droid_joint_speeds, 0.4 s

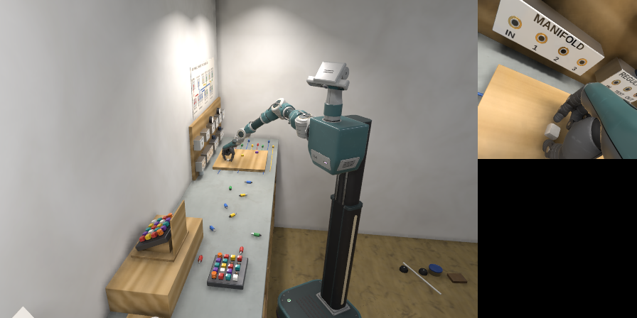R joints 76 104 -123 63 127 -13 -10, 221 -789 35, 2 -2 -100, 65 -76 2, 16, tips 15 25 124, 15 69 125, 7 43 74, -10 40 66, -21 39 60. Torso joints 776. Base. Camera 956 1060 866, -37 -84 -39, -91 40 0

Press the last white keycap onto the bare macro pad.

[-0.09, 0.02, 0.10, 0.04, -0.07, -0.01, 0.07, 0.82, 0.000, 0.000, 0.000, 0.000, 0.000, 0.000, 0.000, 0.000, 0.000, 0.000, 0.000, 0.000, 0.000, 0.000, 0.000, 0.000, 0.000, 0.000, 0.000]
